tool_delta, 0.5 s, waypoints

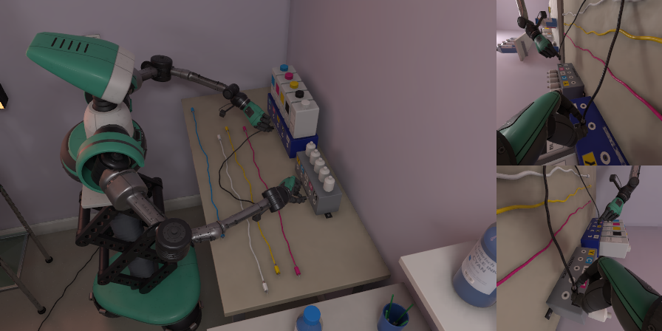R 179 1050 907, 72 67 17, -23 0 97, 3, tips 13 33 125, 16 58 126, 6 45 64, -10 43 57, -22 42 51. L 82 1050 1304, 74 65 18, -23 -1 97, 3, tips 16 -35 124, 15 -61 125, 7 -45 63, -10 -43 56, -22 -42 51. Base. Camera 1138, 0 70 71, 100 1 0

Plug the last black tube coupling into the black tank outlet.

R506501508500500500497t501513496i503485494m500500500r500500500l500500500 L505497508501500501497t501490497i502511497m500500500r500500500l500500500 B500500500
